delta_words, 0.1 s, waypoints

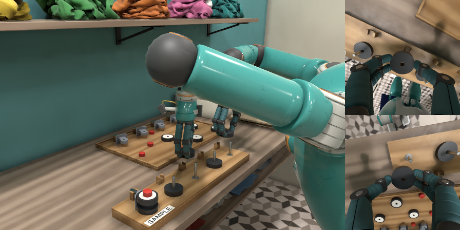R 184 369 1011, -2 100 -1, -70 -2 -72, 41, tips 0 -29 145, 12 28 146, -12 28 146. L 42 369 849, 0 100 -3, 29 3 96, 41, tips 0 29 145, 12 -28 146, -12 -29 147. Base. Camera 468, 0 30 95, 100 -1 0

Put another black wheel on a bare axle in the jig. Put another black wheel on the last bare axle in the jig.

R right 7 near 25 ccw 4 close 14t500513497i500490498m500490498 L right 15 up 1 near 16 cw 12 close 14t500488497i500509498m500511498 B500500500
